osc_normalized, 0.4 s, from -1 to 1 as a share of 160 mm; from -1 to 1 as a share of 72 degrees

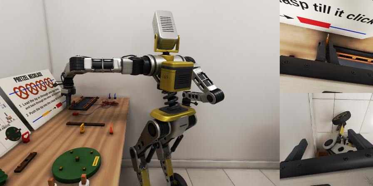R 80 -302 661, 0 -2 -100, -96 30 0, 110. L 424 536 819, 5 7 -100, 82 -58 0, 7. Base. Camera -709 678 1208, 80 -53 -27, -54 -84 4

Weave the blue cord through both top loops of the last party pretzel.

[0.000, 0.000, 0.000, 0.000, 0.000, 0.000, -1.00, -0.034, -0.043, 0.428, -0.027, 0.016, 0.000, 1.00, 0.000, 0.000, 0.000]
